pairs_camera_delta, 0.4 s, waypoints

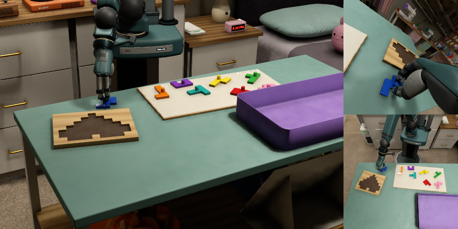R -205 -64 1619, -1 89 45, -11 45 -89, 20, tips 15 30 124, 24 64 125, 6 64 125. Camera 712, 1 -89 -45

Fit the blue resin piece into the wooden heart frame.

position x=+0 y=+8 z=+4 rotation rx=+0.0 ry=+0.0 rz=+0.1 grip=-10 thumb thumb_x=+0 thumb_y=+5 thumb_z=+1 index index_x=+0 index_y=-4 index_z=+0 middle middle_x=+0 middle_y=-5 middle_z=+0
